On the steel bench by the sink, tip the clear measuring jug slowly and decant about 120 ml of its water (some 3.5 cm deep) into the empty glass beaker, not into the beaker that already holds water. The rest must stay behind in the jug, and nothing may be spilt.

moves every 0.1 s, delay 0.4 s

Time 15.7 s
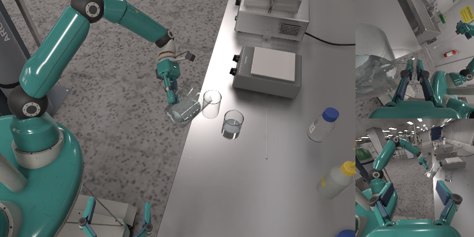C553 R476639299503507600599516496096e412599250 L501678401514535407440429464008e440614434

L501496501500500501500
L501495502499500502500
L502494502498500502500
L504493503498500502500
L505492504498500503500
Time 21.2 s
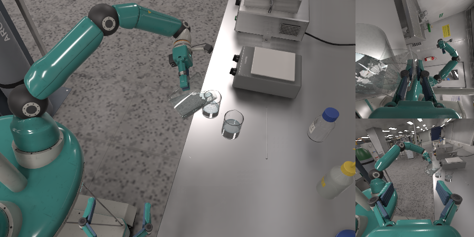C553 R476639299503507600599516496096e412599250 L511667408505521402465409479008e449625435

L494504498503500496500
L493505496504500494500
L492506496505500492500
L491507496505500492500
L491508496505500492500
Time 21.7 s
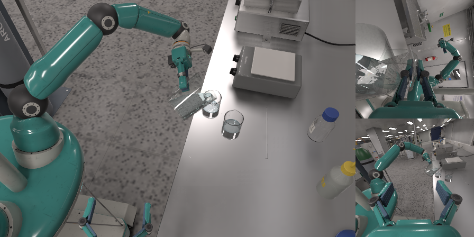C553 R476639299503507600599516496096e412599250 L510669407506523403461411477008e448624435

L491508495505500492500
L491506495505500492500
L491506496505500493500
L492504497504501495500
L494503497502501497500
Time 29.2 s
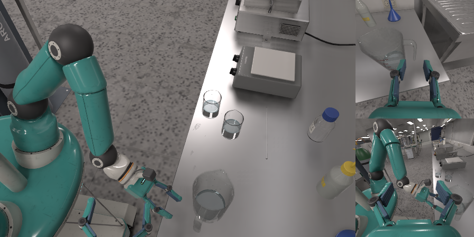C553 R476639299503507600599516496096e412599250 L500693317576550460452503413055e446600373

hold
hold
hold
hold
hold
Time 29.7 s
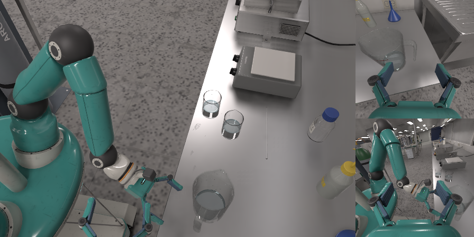C553 R476639299503507600599516496096e412599250 L500693317577550460452504413095e446600373

hold
hold
hold
hold
hold
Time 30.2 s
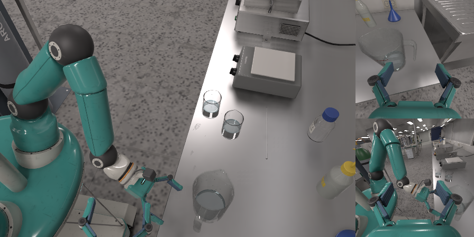C553 R476639299503507600599516496096e412599250 L500693317577550460452504413095e446600373

hold
hold
hold
hold
hold
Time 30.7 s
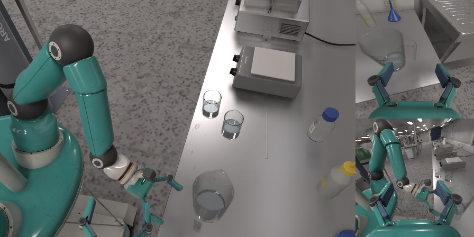C553 R476639299503507600599516496096e412599250 L500693317577550460452504413095e446600373

hold
hold
hold
hold
hold
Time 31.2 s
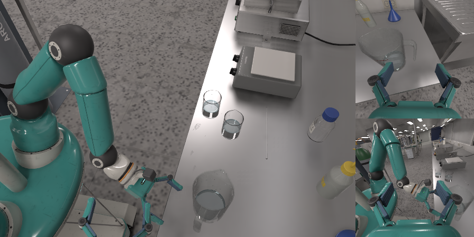C553 R476639299503507600599516496096e412599250 L500693317577550460452504413095e446600373

done
